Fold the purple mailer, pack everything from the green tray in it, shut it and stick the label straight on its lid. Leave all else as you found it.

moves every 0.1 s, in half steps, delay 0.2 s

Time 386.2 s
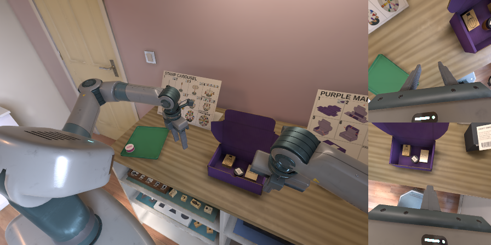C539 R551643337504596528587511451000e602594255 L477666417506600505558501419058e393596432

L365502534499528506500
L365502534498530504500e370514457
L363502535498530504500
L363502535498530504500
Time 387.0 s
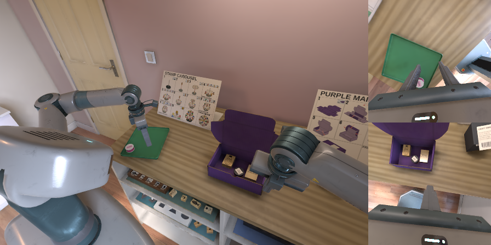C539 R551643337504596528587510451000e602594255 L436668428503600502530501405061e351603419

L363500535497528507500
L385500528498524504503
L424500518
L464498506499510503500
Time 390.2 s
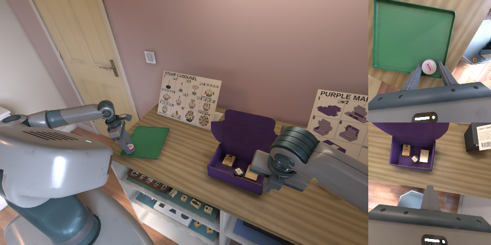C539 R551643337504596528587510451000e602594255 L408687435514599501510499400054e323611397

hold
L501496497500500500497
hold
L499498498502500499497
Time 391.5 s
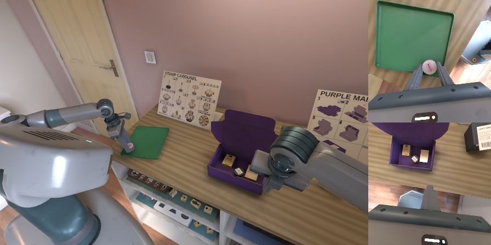C539 R551643337504596528587510451000e602594255 L408683435514599501510500400046e322610396

Re500502500 L602436456498462501500e573476570
L618460451498464501500
L626478448500468500500
L631490445500470500500
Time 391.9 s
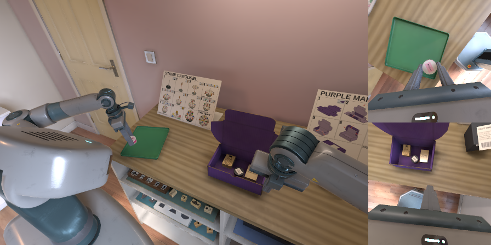C539 R551643337504596528587510451000e602594255 L418669431514599503525500403046e328608403

L632496442500472500500
L632498442499472498500e635472578
L632498442499472498500e645470571
L633500444499472498500e652470564
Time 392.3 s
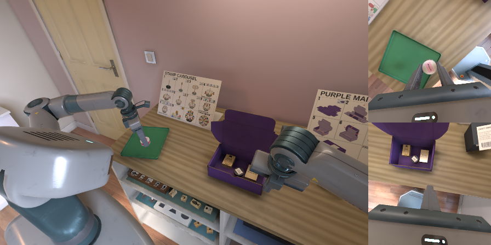C539 R551643337504596528587510451000e602594255 L438667423512599506541500409046e345604416

L633498444499472498500
L633498444499472498500
L633498444500472500500
L633500444502474499500
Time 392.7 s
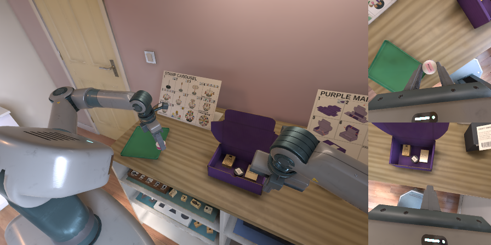C539 R551643337504596527587510451000e602594255 L459667415511599507554500416046e368599426

L633500444502474499500e670482517
L633500444501474497500e665484506
L633498444499472498500e662482497
L633498444499472498500
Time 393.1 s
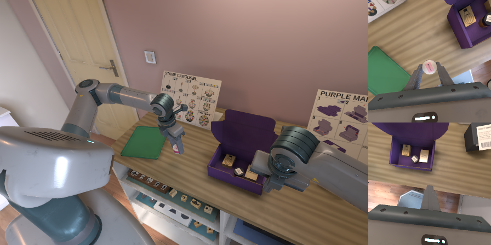C539 R551643337504596528587510451000e602594255 L477667408510599509564501423046e394596432

L633498444499472498500
L631500445501474497500
L630500443501474497500
L630498443501474497500
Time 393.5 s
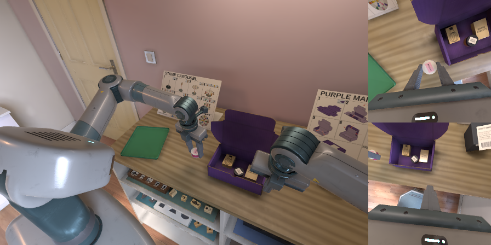C539 R551643337504596528587510451000e602594255 L497667400508599510575500434046e419594431

L625498446502474499500
L591498461502480499500
L552500477e558500475
Le522500490
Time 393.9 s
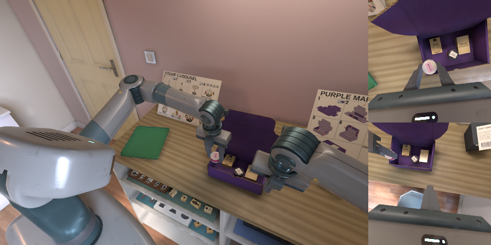C539 R551643337504596528587510451000e602594255 L520667391507599511585500447046e442594425

hold
L497498499499500498500
hold
L499504498
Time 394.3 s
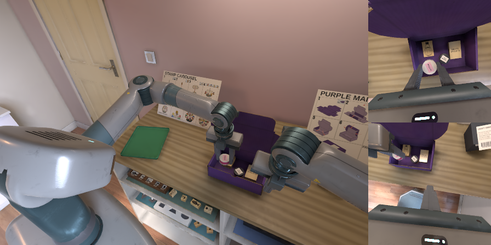C539 R551643337504596528587511451000e602594255 L527667388506599512587501451046e449593422

L497532499
L497566499
L497592499e505554504
L497598499
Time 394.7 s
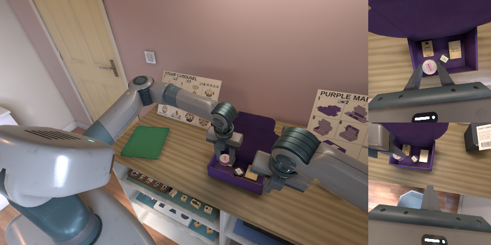C539 R551643337504596528587511451000e602594255 L527669388507599512587500451046e449594422

L497584499
L497560499
L497536499
hold
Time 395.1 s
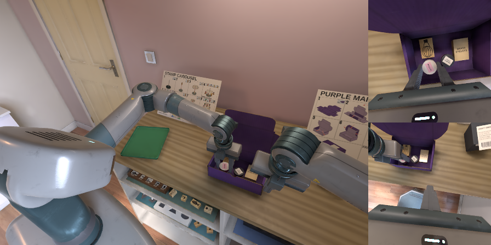C539 R551643337504596528587511451000e602594255 L527681388507599512587500451046e450602422

hold
hold
hold
hold
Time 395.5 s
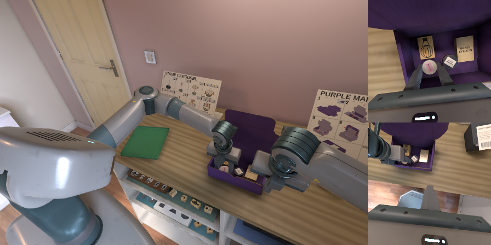C539 R551643337504596528587510451000e602594255 L527687388507599512587500451046e451605422

hold
L496498500
L494498502
hold
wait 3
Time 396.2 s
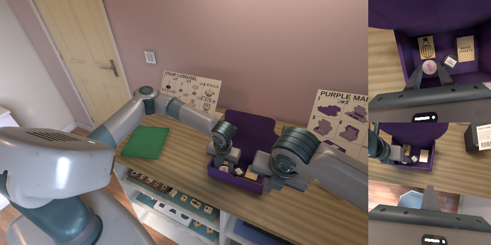C539 R551643337504596528587511451000e602594255 L527688388507599512587500451046e450605422

L497498499500500500511
hold
hold
hold
L497476499
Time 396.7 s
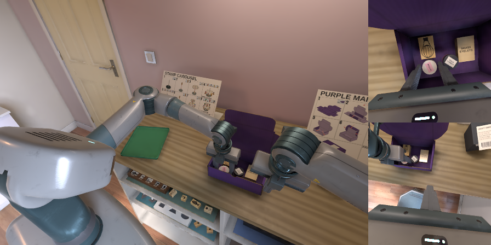C539 R551643337504596528587511451000e602594255 L527688388507599512587500451057e450605422

L497438499
L498396501
L497368499e492424495
L497378499e490424495
